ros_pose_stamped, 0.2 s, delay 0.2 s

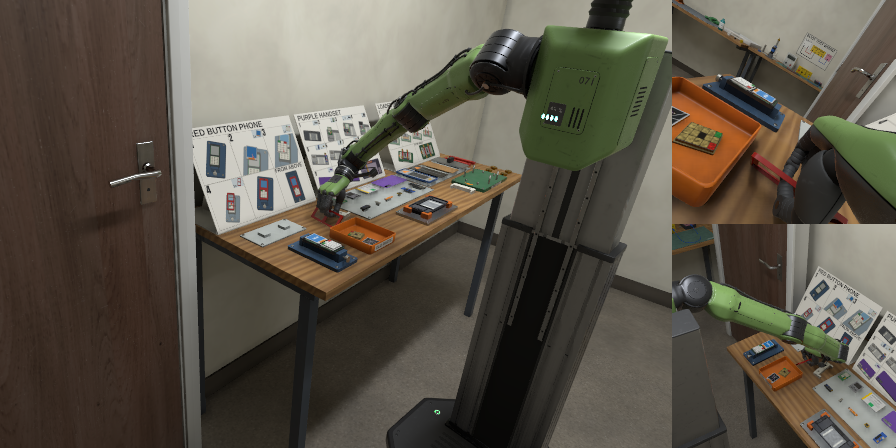R 67 -603 18, 25 13 -96, 96 9 26, 0, tips 17 40 106, 19 51 108, 7 44 68, -10 41 61. Base. Camera 1046 276 584, -69 -60 -40, -68 72 10
pose: {position: {x: 0.0665, y: -0.6030, z: 0.0183}, orientation: {x: 0.660, y: 0.738, z: 0.132, w: 0.049}}
gripper: {position: 0.0000}
thumb: {thumb_x: 0.0172, thumb_y: 0.0398, thumb_z: 0.1064}
index: {index_x: 0.0192, index_y: 0.0513, index_z: 0.1078}
middle: {middle_x: 0.0067, middle_y: 0.0436, middle_z: 0.0681}
ring: {ring_x: -0.0098, ring_y: 0.0413, ring_z: 0.0608}
base: {forward: 0.0000, left: 0.0000, turn_left: 0.000}

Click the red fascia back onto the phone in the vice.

pose: {position: {x: 0.0575, y: -0.6051, z: 0.0079}, orientation: {x: 0.667, y: 0.741, z: 0.077, w: 0.003}}
thumb: {thumb_x: 0.0181, thumb_y: 0.0424, thumb_z: 0.1051}
index: {index_x: 0.0193, index_y: 0.0496, index_z: 0.1068}
middle: {middle_x: 0.0066, middle_y: 0.0437, middle_z: 0.0691}
ring: {ring_x: -0.0098, ring_y: 0.0414, ring_z: 0.0607}
base: {forward: -0.0001, left: 0.0000, turn_left: 0.000}
